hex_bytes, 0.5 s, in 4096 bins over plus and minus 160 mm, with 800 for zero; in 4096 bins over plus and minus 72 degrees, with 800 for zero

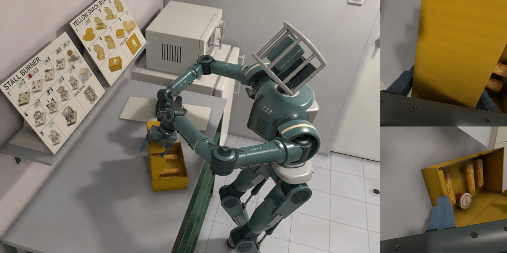R -45 1230 1363, 9 81 -58, 14 -59 -80, 0. L -104 1151 1197, -43 90 -7, 89 44 14, 84. Base. Camera 1308, 3 64 77, 100 -5 0

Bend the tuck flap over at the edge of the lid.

800800800800800800FFF8017965936927F67FB643800800800
